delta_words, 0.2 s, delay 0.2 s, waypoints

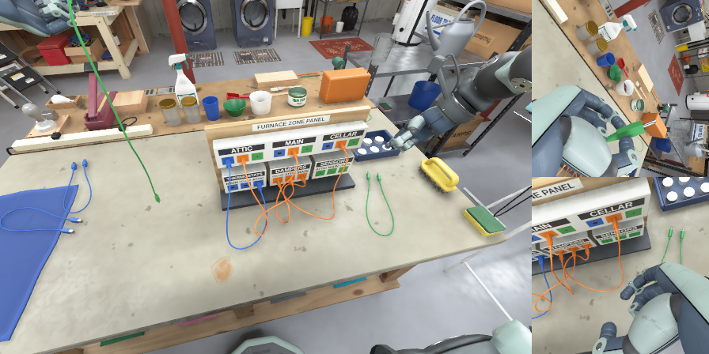R 269 326 373, -76 57 -31, 28 72 64, 20, tips 14 17 91, 14 62 92, 5 37 62, -8 34 55. L -296 71 442, 81 -9 58, 33 -74 -59, 3, tips 13 -28 90, 15 -49 92, 5 -38 53, -8 -36 47. Base. Head -8 49. Camera 677, 0 75 66, 100 0 0

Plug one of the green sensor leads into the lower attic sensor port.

R up 1 near 1 tipaway 0 open 1t500500500i500500500m500500499r500500501 L near 42 tipaway 0 close 3t501495498i501504498m500500500r500500500 B499500500
